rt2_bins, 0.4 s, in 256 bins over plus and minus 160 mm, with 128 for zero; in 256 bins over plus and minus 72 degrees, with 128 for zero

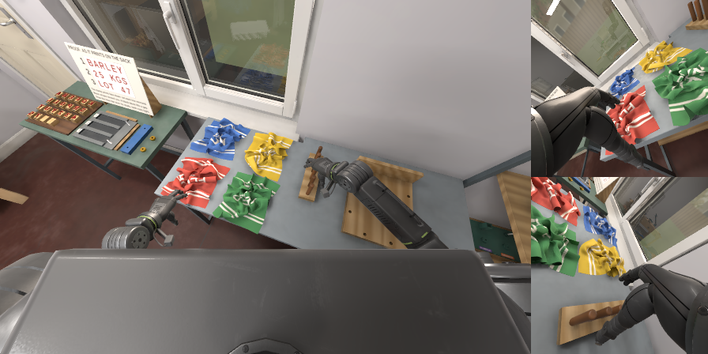R 437 -186 170, 11 -3 -99, 86 51 7, 81, tips 13 -11 103, 20 89 104, 5 90 105, -8 34 56, -18 33 50. L 307 297 167, 21 -3 -98, -97 13 -21, 81, tips 13 11 103, 20 -89 104, 5 -90 105, -8 -33 56, -18 -33 50. Base. Head 0 62. Camera 115 0 761, 47 0 -88, 0 -100 0

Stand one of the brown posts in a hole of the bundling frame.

0 123 123 125 130 133 125 0 128 128 128 128 128 128 128 128 128 128 128 128 128 128 128 128 128 128 128 128 128 0 128 128 128 128 128 128 128 128 128 128 128 128 128 128 128 128 128 128 128 128
